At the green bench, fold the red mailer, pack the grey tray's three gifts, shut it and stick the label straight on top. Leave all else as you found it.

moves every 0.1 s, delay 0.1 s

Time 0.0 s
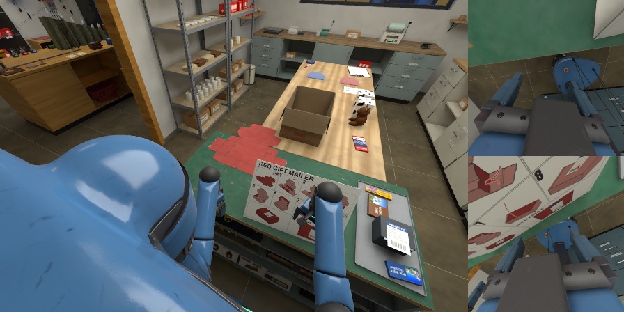C545 R574680328500600500571500429094e558641252 L478692355500600500571500429094e471658279 E545545

hold
E490503
E466510
E432520
E401529
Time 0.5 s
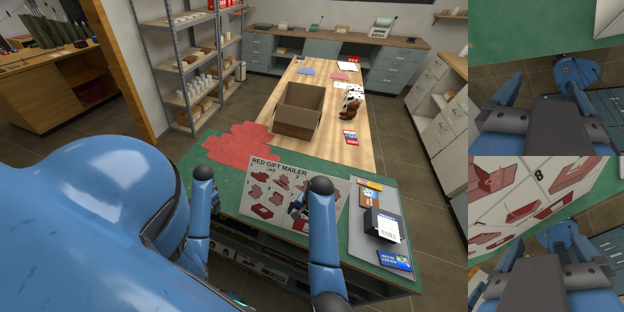C547 R561679336500600500579500439094e555640259 L462691352500600500579500439094e465658276 E538547

E381534
E378535
E393531
E423523
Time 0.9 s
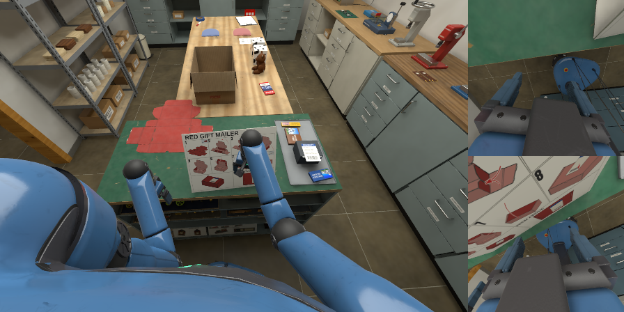C556 R501676354500600500599500485094e533637284 L407688319500600500599500485094e447655255 E509555

hold
hold
hold
hold
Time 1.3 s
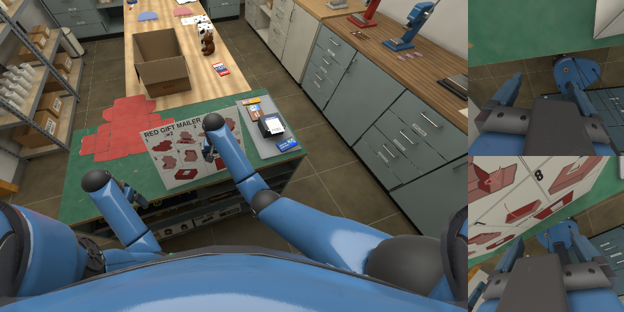C558 R482676354500600500600500500094e525636289 L395687305500600500600500500094e444654247 E500558

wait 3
R500498500 L500498500
R500492500e500493500 L500492500e500493500
R500486500e500486500 L500486500e500485500
R500485500e500484500 L500485500e500484499
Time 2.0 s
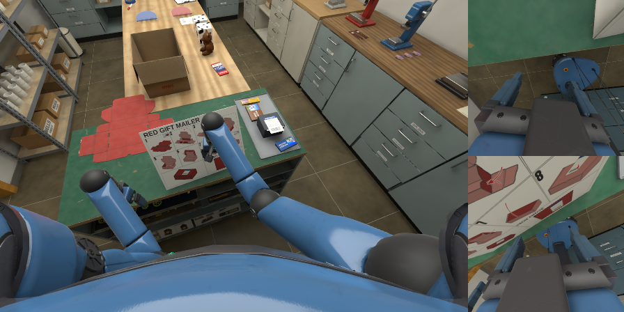C558 R482675354500600500600500500094e525635289 L395687305500600500600500500094e444653247 E500558

R501491499e500490499 L500491499e501490499
hold
hold
hold
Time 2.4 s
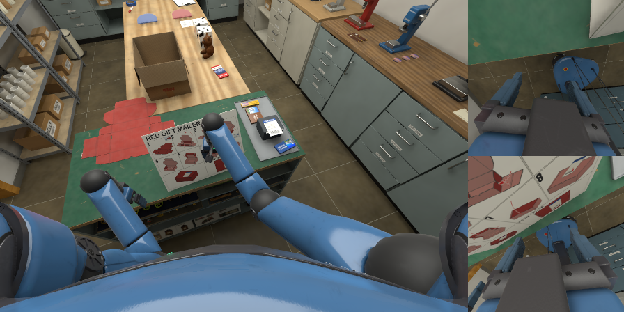C558 R482676354500600500600500500094e525636289 L395687305500600500600500500094e444654247 E500558

hold
hold
R512501491503500500500 L516498507505505495491
R526503482506500500500 L534497514511511489476
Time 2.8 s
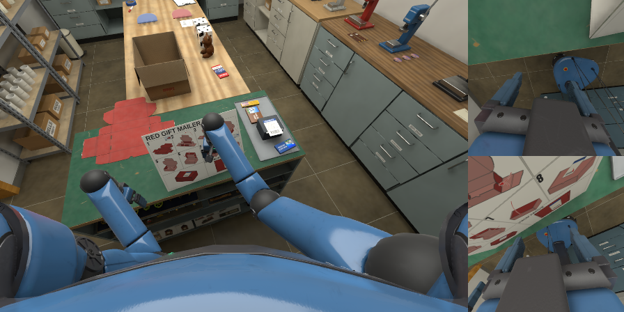C558 R483676353500600501600500500094e527638286 L396687305501600501600499499094e444654246 E500558

R539505474509500500500 L548496519516516484500
R546506469510500500497 L557494522520519481461
R548507467510500500500 L561493521520519480500
R547507467509500500496 L561492520520519479469
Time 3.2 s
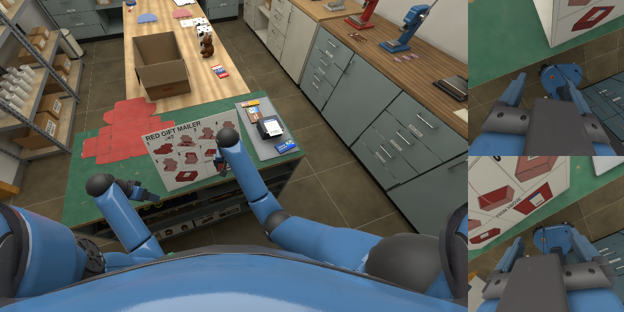C558 R500678341500599514600501500094e541650266 L417685314528593522593478471064e448654241 E500558

R547507468507500499500 L560492515518520479500
R546507467504500499500 L560492509515519479500
R546507466 L560492503513519478500
R547507466 L560492497511520478500
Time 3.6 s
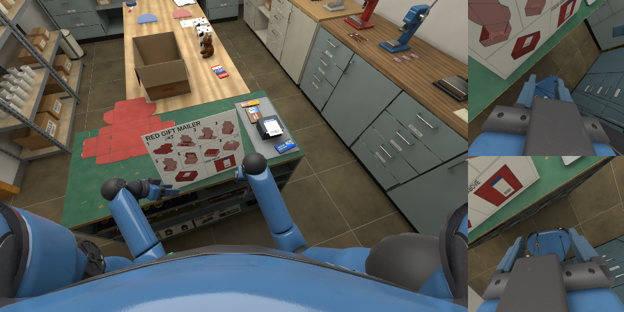C558 R521681327500597523600500500090e554654243 L444682320562573529571463440040e451653237 E500558

R547507465497500500500 L560491490508520478500
R547507464494500499500 L560491485506520478500
R547508464493500499500 L559491481504520479500
R546508465493501499500 L556491480503519480500
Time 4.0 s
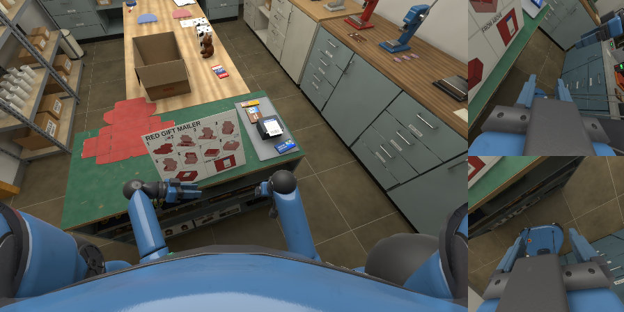C558 R542684311500598518600500500090e557652224 L470679315588546513535454419040e450653234 E500558

R539506469493501499500 L547493482502517482500
R530505476494500499500 L536494485502513486500
R516503487 L520496492501507492500
R505501497
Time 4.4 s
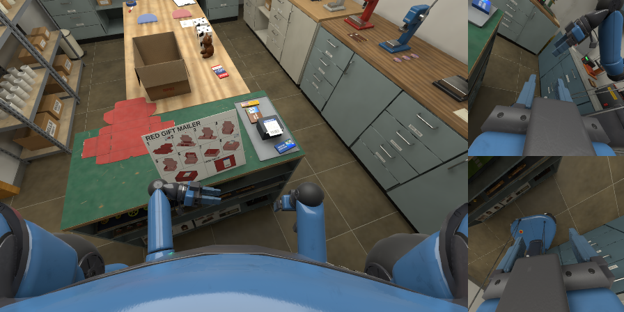C558 R557686299500600510600500500090e552650216 L489676308597524493505452413040e448653235 E500558

L500500500500501499500
R500500500499500500500 L500500500
R500500500
hold
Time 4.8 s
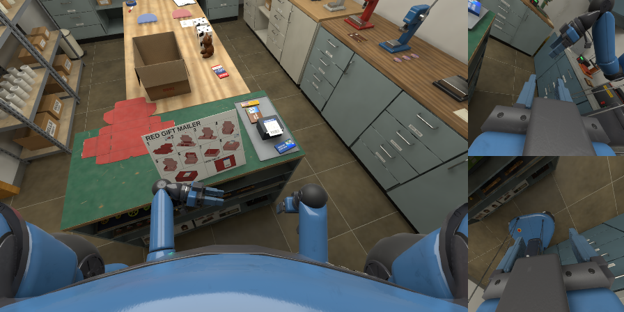C558 R558687298500600509600500500090e552650216 L490676308597522491503451413040e448653235 E500558

hold
B503505504
B508514510
B514524516
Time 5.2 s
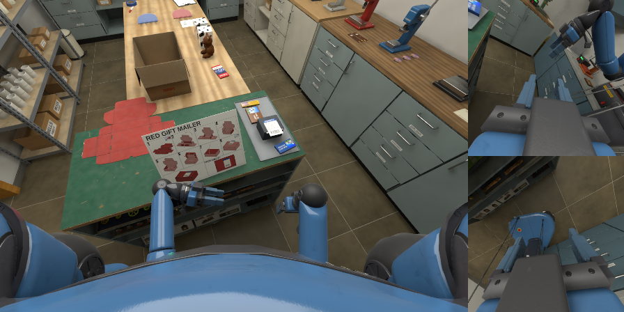C558 R557687299499600509600501500090e550650218 L489675308597523491504452413040e445653236 E500558

B519533522
B523542528
B526548532
B529553536
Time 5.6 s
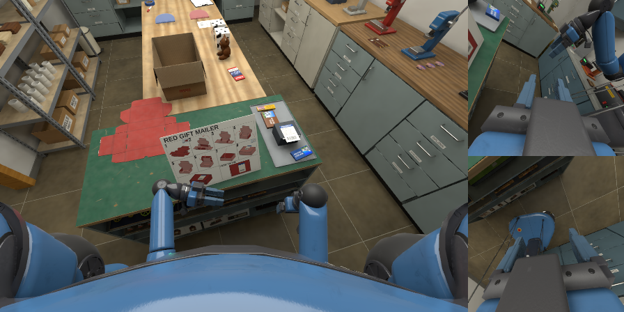C558 R557687298500600509600500500090e549650219 L489676308597523491504451413040e444653236 E500558

B530555538
B530556538
B530555538
B529553537
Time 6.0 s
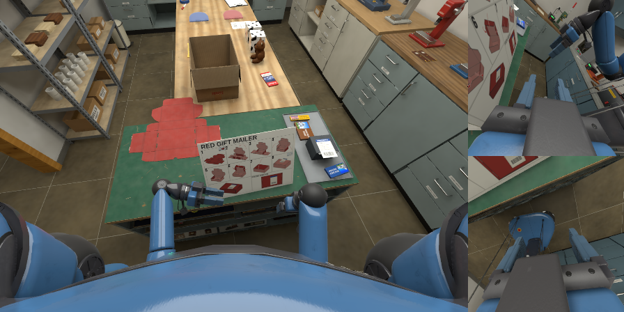C558 R558687298500600508600500500090e549650219 L490676308597522491503451413040e445653236 E500558

B527549534
B524543529
B520536524
B515526518
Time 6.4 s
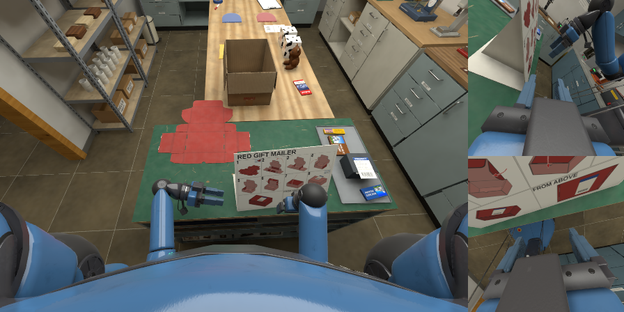C558 R558687298500600508600500500090e552650217 L490676307597522491503451413040e448653235 E500558

B509516512
B504507506
hold
hold
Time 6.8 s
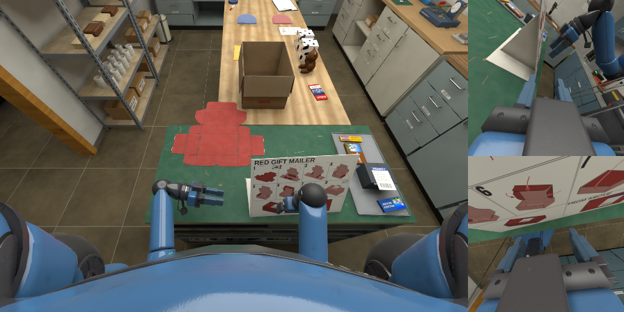C558 R558687298500600508600500500090e553650216 L490676308597522491503451413040e449653235 E500558

hold
hold
hold
hold
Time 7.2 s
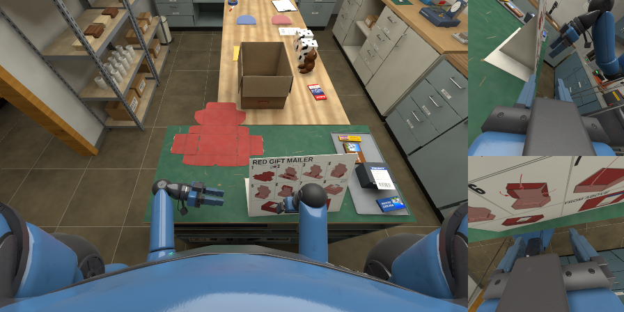C558 R558687299500600509600500500090e552650217 L490676308597523491504452413040e448653235 E500558

hold
hold
hold
L514500506
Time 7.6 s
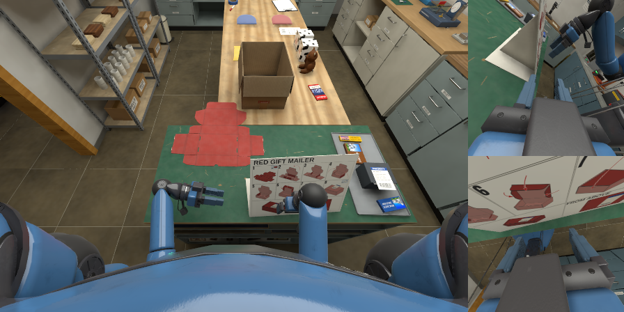C558 R558687298500600509600500500090e552650217 L490676308597522491503451413040e448653235 E500558

L527501512500499500500
L537501517500498500500
L544501520500498500497
L545502518
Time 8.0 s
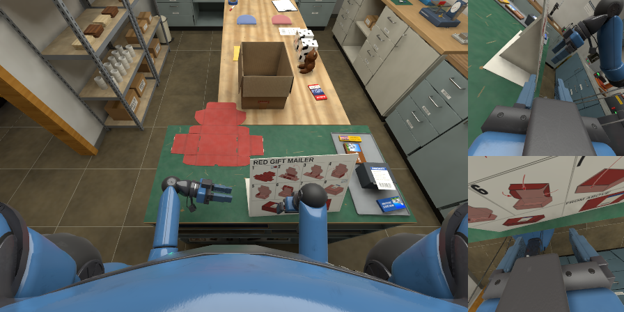C558 R558687298500600509600500500090e553650217 L503676313597523493505451413040e446654240 E500558

L541503514500498500493
L534504507
L528505501500499500495
L526506498
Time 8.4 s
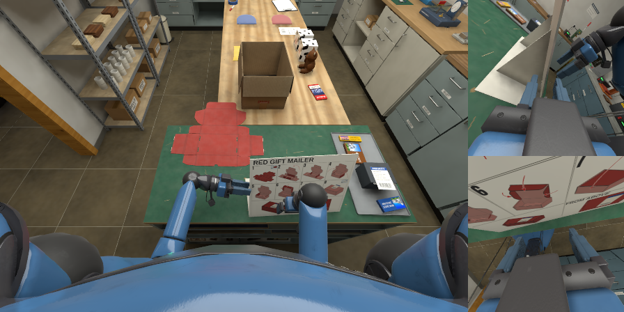C558 R558687298500600509600500500090e552650216 L520678318597523494506451413029e446654244 E500558

L526506498
L522505499
L517504499
L510502499
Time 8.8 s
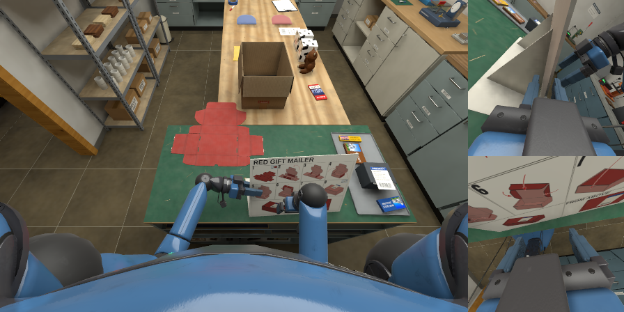C558 R558687298500600509600500500090e552650217 L530680318597522494506451413028e448654247 E500558

L503500500500500500497
hold
L499500500500500500472
hold
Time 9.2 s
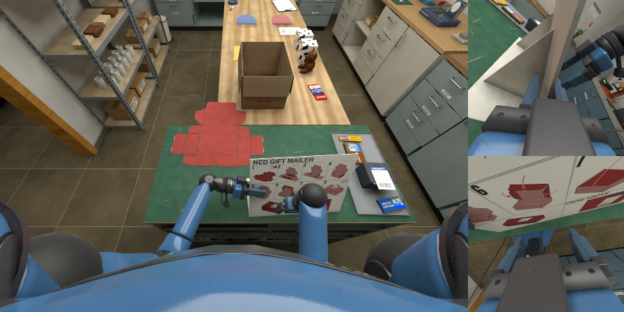C558 R558687298500600509600500500090e552650217 L532680318597522494506451413020e448654247 E500558

hold
hold
L500499500
L500495500
